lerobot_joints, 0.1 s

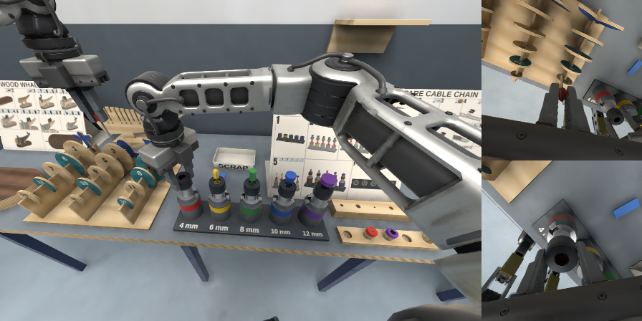R joints 98 2 -94 81 -81 88 -150, 420 69 160, 0 0 -100, 75 -66 0, 39. L joints 111 33 -96 62 -77 103 -155, 547 244 287, 0 0 -100, -8 -100 0, 10. Torso joints 432. Base. Camera 122 -18 462, 73 -16 -66, -21 -98 0
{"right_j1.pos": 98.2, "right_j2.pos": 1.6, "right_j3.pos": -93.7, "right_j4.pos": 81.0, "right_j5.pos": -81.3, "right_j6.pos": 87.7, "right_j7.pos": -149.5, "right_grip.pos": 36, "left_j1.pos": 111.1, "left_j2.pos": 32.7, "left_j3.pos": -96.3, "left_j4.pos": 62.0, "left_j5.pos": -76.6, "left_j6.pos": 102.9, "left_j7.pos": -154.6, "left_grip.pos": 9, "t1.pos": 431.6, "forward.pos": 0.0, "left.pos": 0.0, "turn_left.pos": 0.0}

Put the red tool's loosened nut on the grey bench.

{"right_j1.pos": 99.6, "right_j2.pos": 1.6, "right_j3.pos": -92.6, "right_j4.pos": 80.7, "right_j5.pos": -80.2, "right_j6.pos": 89.2, "right_j7.pos": -149.7, "right_grip.pos": 0, "left_j1.pos": 111.2, "left_j2.pos": 32.8, "left_j3.pos": -96.3, "left_j4.pos": 62.2, "left_j5.pos": -76.6, "left_j6.pos": 102.8, "left_j7.pos": -154.5, "left_grip.pos": 0, "t1.pos": 431.7, "forward.pos": -0.2, "left.pos": 0.0, "turn_left.pos": 0.0}
